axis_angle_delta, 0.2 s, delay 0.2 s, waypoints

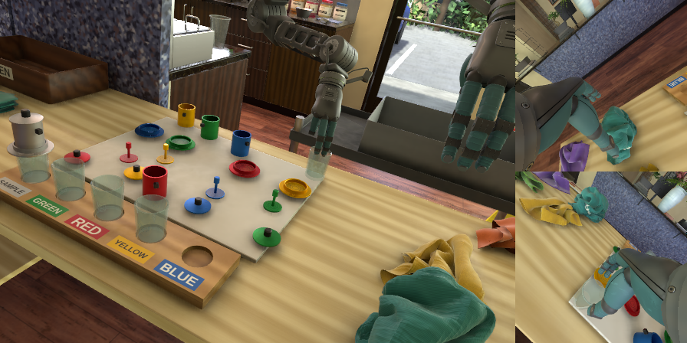R 237 -26 107, -1 0 -100, 97 23 -1, 70, tips 15 4 124, 24 89 126, 7 89 126, -10 40 66. L 596 207 323, 0 0 -100, -100 0 0, 96, tips 15 12 123, 21 -106 124, 4 -106 125, -13 -107 122. Camera 1085 153 471, -81 -32 -49, -44 88 15

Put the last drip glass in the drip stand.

right position: -0.2 0.0 -0.6; gripper: 7.1; thumb: 0.0 -0.2 0.0; index: 0.0 0.0 0.0; middle: 0.0 0.0 0.0; ring: 0.0 0.0 0.0
left position: 0.0 0.0 0.0
